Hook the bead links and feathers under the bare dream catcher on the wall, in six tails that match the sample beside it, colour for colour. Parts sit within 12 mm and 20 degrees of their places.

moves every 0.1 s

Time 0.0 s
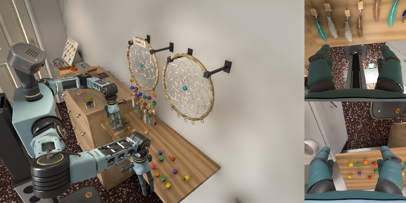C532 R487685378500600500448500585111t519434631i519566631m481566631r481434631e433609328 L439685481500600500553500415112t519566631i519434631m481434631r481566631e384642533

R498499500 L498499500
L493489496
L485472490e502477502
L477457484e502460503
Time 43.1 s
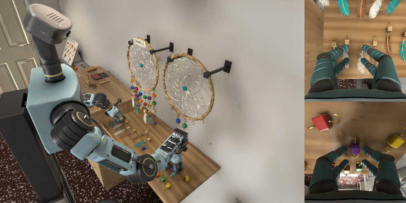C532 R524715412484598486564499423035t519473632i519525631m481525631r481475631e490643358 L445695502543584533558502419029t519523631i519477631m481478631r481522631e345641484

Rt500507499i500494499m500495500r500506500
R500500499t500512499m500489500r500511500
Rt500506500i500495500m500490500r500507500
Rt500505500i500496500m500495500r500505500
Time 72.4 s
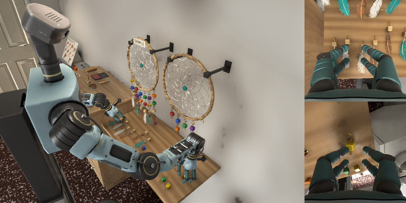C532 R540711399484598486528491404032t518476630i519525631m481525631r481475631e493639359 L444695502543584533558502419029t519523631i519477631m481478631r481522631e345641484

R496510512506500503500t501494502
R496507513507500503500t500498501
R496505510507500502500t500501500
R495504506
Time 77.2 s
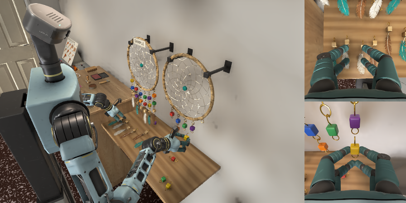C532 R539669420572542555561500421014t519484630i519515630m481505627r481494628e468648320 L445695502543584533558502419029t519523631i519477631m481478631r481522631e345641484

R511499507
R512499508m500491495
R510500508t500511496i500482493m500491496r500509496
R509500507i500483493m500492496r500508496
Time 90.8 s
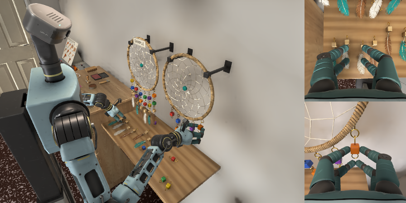C532 R553648415579523557559500419018t519482630i519517630m481508628r481494627e464651323 L445696502543584533558502419029t519523631i519477631m481478631r481522631e345641484

R490499493t500491501i500508500m500513502r500486502e494498491
R483501489499500501500t500494501m500514503r500485503e489496486
R476507484496501504500m500512503r500487503e487493481
R470515482492502509500m500508502r500492502e488491479
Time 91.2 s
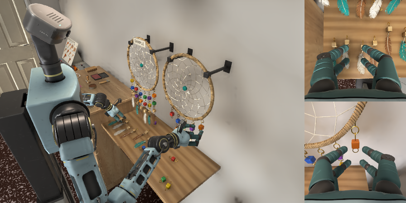C532 R548649412579525557558499419033t519475631i519524630m481520630r481480630e462650320 L445695502543584533558502419029t519523631i519477631m481478631r481522631e345641484

R467527481486503516500t499500500i500501501r500495501
R465537482480504523500
R464545483476505529500
R464549483473505532500m500501500
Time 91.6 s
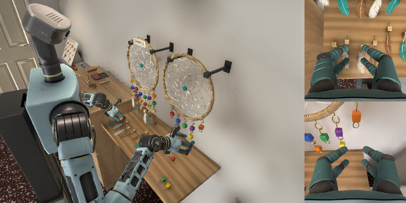C532 R539658406575546549556497417034t518475631i519525631m481524631r481476631e461647315 L445695502543584533558502419029t519523631i519477631m481478631r481522631e345641484

R465550485472505533500e521503516
R465551485472505533500e522506524
R466551486472506533500e521509531
R467551486471506533500
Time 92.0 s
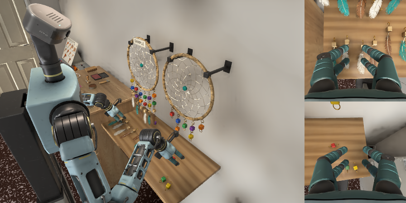C532 R526677400551583521553489416034t518475631i519525631m481525631r481475631e467649321 L445695502543584533558502419029t519523631i519477631m481478631r481522631e345641484

R468550487472505533500
R470548489473505532500
R474544491477504528500
R479538493481504522500
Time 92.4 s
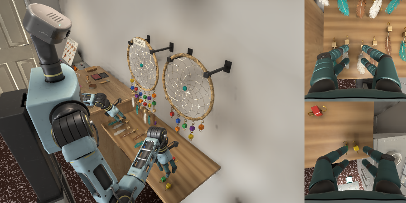C532 R517692395523597494553482417034t518475631i519525631m481525631r481475631e471653333 L445695502543584533558502419029t519523631i519477631m481478631r481522631e345641484

R486527495487502515500
R492516497
R496507498
hold
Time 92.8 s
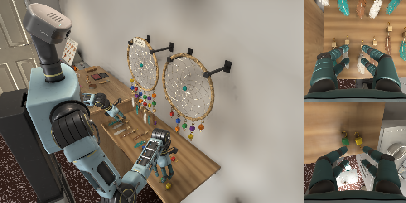C532 R513701394506598479554479419034t518475631i519525631m481525631r481475631e472654339 L445696502543584533558502419029t519523631i519477631m481478631r481522631e345641484

hold
hold
R498508499500498500500
R497515498500495501500
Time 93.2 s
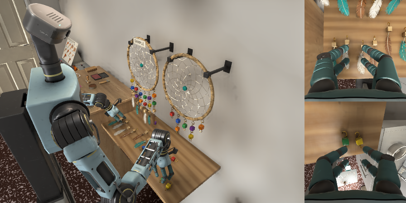C532 R512703394506598479555479419034t518475631i519525631m481525631r481475631e472654339 L445696502543584533558502419029t519523631i519477631m481478631r481522631e345641484

R497521498
R497520498
R498517499
R498514500
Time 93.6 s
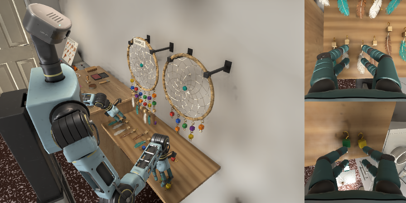C532 R512709393506598479558479421034t518475631i519525631m481525631r481475631e471654338 L445695502543584533558502419029t519523631i519477631m481478631r481522631e345641484

R498510502
R496508504
R495508506503500501500
R494509507506500504500t501496502e499501499
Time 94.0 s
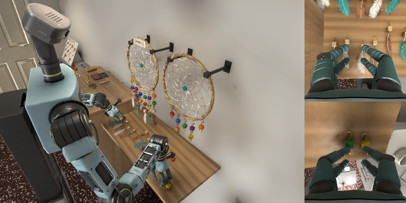C532 R510711395506598481558481421027t518482629i519525631m481525631r481475631e470655339 L444695502543584533558502419029t519523631i519477631m481478631r481522631e345641484

R493509509508500506500t501492503
R492510510510500508500t501490503
R494511509510500508500t500493502
R494508508509500507500t500499500
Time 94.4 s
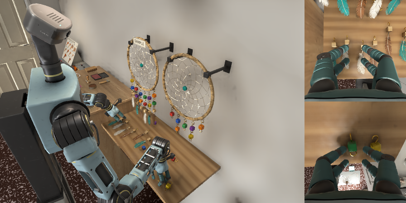C532 R508714399497600492559495419037t519472632i519525631m481525631r481475631e469655338 L445696502543584533558502419029t519523631i519477631m481478631r481522631e345641484

R495506505507500505500t500502499
hold
hold
R499500500t500506500i500494500m500494500r500505500
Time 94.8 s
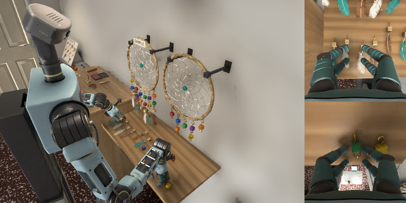C532 R507715400494600496559500419034t519474631i519525631m481525631r481475631e468656338 L445695502543584533558502419029t519523631i519477631m481478631r481522631e345641484

Rt500511500m500490500r500510500
Ri500494500m500495500
Rt500505500i500494500m500495500r500505500
Ri500497500r500501500
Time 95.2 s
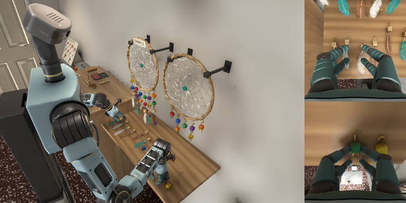C532 R507715400494600496559501419018t519484631i519518632m481518631r481484631e468656338 L445695502543584533558502419029t519523631i519477631m481478631r481522631e345641484

Rt500506498i500488496m500488496r500509497
Rt500514494i500479490m500479490r500520491
Rt500518492i500474487m500475487r500525488
Rt500516493i500477489m500484492r500516492
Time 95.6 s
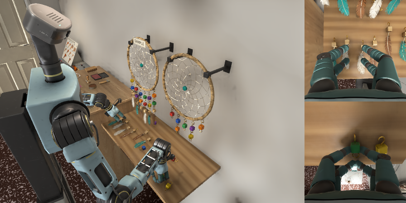C532 R507716400494600496559501419014t519485630i519516631m481505627r481494627e468656338 L445696502543584533558502419029t519523631i519477631m481478631r481522631e345641484

Rt500514494i500479490m500489495r500511494
Rt500513495i500480492m500490496r500509496
Rt499512495i500482492m500491496r500508496
Rt499512496i500482493m500492497r500508497
Rt500511496i500483493m500493497r500507497
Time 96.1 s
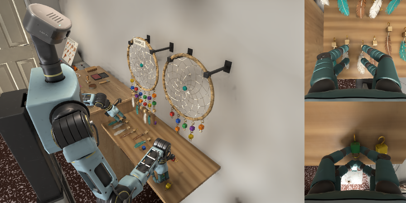C532 R507716400494600496559501419014t518486630i519516631m481506627r481494628e468656338 L445696502543584533558502419029t519523631i519477631m481478631r481522631e345641484

Rt500510496i500484494m500494497r500506497
Rt500509497i500485495m500495498r500505498
Rt500508497i500487495m500497498r500504498
R500492499501500498500t500507498i500488496m500498499r500502499
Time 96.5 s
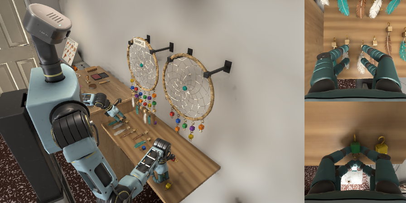C532 R507715400494600496559501419015t519485630i519517631m481506628r481493628e468656338 L445696502543584533558502419029t519523631i519477631m481478631r481522631e345641484

R503479500502500496500i500489496
R509465500506500491500m500498500r500501499
R517455501511500485500t500507498m500499500
R524450502516499479500t500506498i500490497
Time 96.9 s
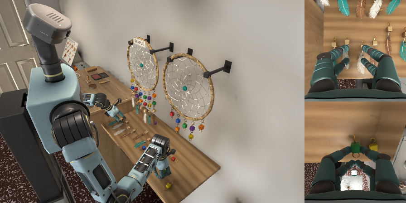C532 R511705400505600504559500419015t519485631i519517631m481506628r481493628e468655335 L445696502543584533558502419029t519523631i519477631m481478631r481522631e345641484

R531446504520499473500i500491497m500499500r500501500
R535445505522499470500m500501500r500500501e491488466
R538444506523499468500t500505498i500492497e490487467
R539444506523499467500e488488470
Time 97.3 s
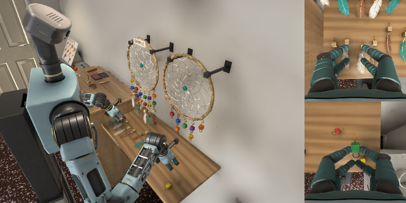C532 R523687403536589528560501420015t519485631i519517631m481507628r481492629e465651324 L445695502543584533558502419029t519523631i519477631m481478631r481522631e345641484

R540443507524499467500t500504499i499493498m500501501r500499500e486491475
R540444508524500467500e485494482
R541445509523500467500t500505498i499492497m500499500r500500499
R538451509520500471500t500505498i499492497m500500499
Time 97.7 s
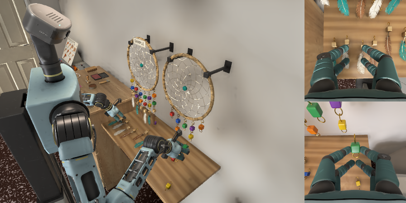C532 R537668406563561548560500420015t519485631i519517631m481508629r481492629e461649318 L445695502543584533558502419029t519523631i519477631m481478631r481522631e345641484

R534460509517500476500i499493498r500499500
R527472508512500483500i499492497r500501500
R518483506507500489500t500507498i499488496m500497499r500503499
R510492504504500494500t500509497i499486495m500494498r500506498
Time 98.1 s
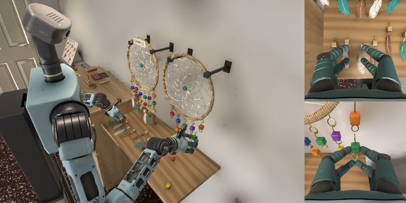C532 R545660409572543555561500420015t519485631i519517631m481508628r481492628e460650319 L445695502543584533558502419029t519523631i519477631m481478631r481522631e345641484

Ri499486495
Ri499486495
Rt500507498i499488496m500498499r500502499
Rt500506498i499489496m500499500r500501499
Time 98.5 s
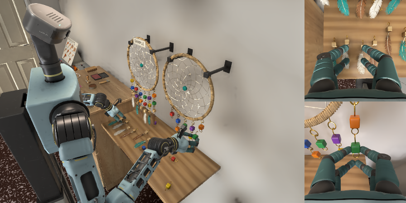C532 R546659410573541555561500421015t519486631i519517631m481506628r481493628e460651320 L445695502543584533558502419029t519523631i519477631m481478631r481522631e345641484

Rt500505498i499490497m500500501r500500499
Rt500505499i499492498m500501501r500499501
R502501501t500504499i499492498r500499501
R505502504i499492498m500501500
R509502506i499493498m500502501r500498501
R510501508t500503499i499495498m500503501r500497501
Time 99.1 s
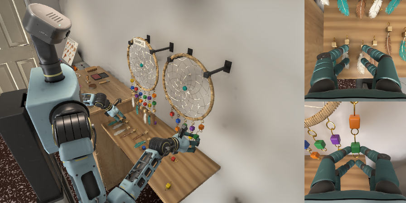C532 R548659411573541555561500421016t519485631i519517632m481508629r481491629e461651322 L445695502543584533558502419029t519523631i519477631m481478631r481522631e345641484

R510500507t500502499i499496498m500504501r500496501
R508500507i499496499
R506502504i499496499m500503501
R503504503t500505499i499493498m500498499r500502499
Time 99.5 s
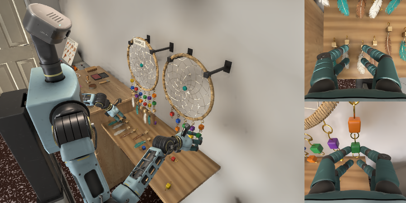C532 R551660413573541555561500420016t519485631i519518631m481511630r481488630e464652324 L445696502543584533558502419029t519523631i519477631m481478631r481522631e345641484

R501506501t500507497i499488495m500493497r500507497
R499507500t500508497i499487495m500492497r500508497
R498507499i499487496r500506498
R498506499t500507498i499488496m500498499r500502499
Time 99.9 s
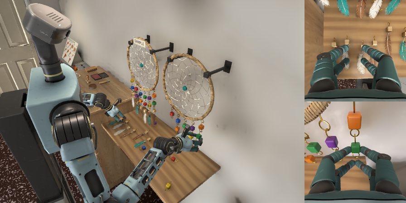C532 R552662414573541555561500421015t519486631i519517631m481506628r481493628e463653325 L445695502543584533558502419029t519523631i519477631m481478631r481522631e345641484

R499504499t500506498i499489496
Ri498490497m500499500r500501500
Ri498490497m500499500r500500501
Rt500505498i498491497m500500501
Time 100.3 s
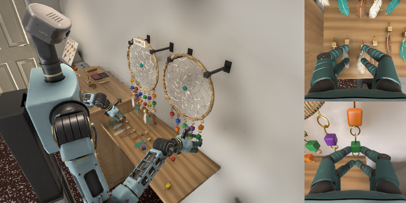C532 R552663414573541555561500421015t519486631i519517631m481507628r481492628e463653325 L445695502543584533558502419029t519523631i519477631m481478631r481522631e345641484

Rt500505499i498491497
Rt500504499i498492497m500501500r500499500
Rt500503499i498494498m500502500r500498500
Rt500502499i499497499m500501500r500499500
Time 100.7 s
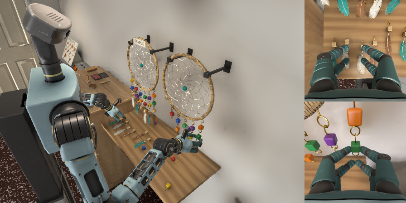C532 R552663414573541555561500421015t519485631i519517631m481507629r481492629e463653325 L445695502543584533558502419029t519523631i519477631m481478631r481522631e345641484

Rt500500499i500501500
Rt500498500i500503500m500502500r500498500
Rt500499500i500501500m500500501r500500501
R498499499t500498500i500502500m500502500r500498500
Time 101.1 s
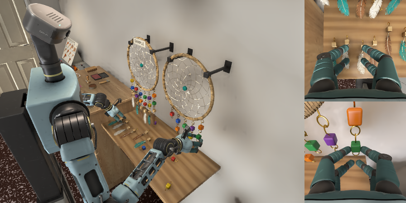C532 R552663414573541555561500421019t519484631i519519631m481509629r481490629e463653325 L445695502543584533558502419029t519523631i519477631m481478631r481522631e345641484

R496499497t500494500i500506500m500509501r500491501
R491499493499500500500t500492500i500507500m500514501r500487501e496497490
R484501488498500501500i500505500m500513501r500488501
R477506482494500505500i500502500m500509501r500491501
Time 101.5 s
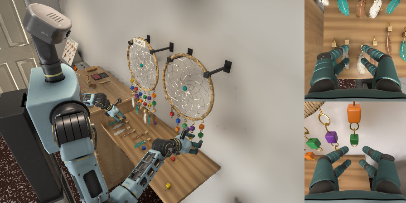C532 R549663412573541555561499421032t519477631i519525631m481520630r481480630e462652323 L445696502543584533558502419029t519523631i519477631m481478631r481522631e345641484

R472513477488500509500
R470522474480500516500t500499500
R469531472472499522500m500502500
R470537472467499527500e526486495
